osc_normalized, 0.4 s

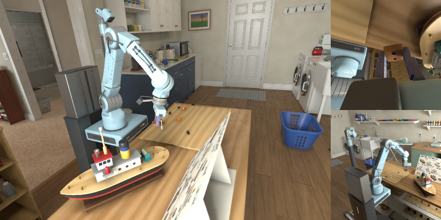R 446 -132 1002, -19 -12 -97, 58 -81 -1, 31. Base. Camera 840 -836 1390, -40 83 -39, 91 41 -6

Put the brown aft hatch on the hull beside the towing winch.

[0.211, -0.530, -0.062, 0.002, -0.001, 0.311, 1.00, 0.000, 0.000, 0.000]
